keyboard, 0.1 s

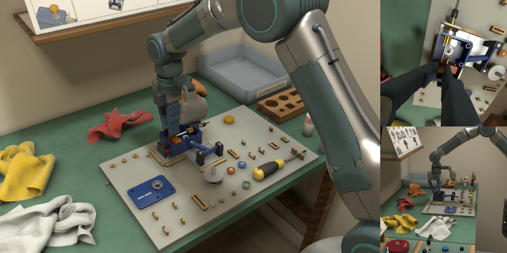R -45 611 785, 4 100 -6, 57 -7 -82, 13. Base. Camera 695, 0 60 80, 100 0 0

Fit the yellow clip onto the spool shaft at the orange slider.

> f1 x2
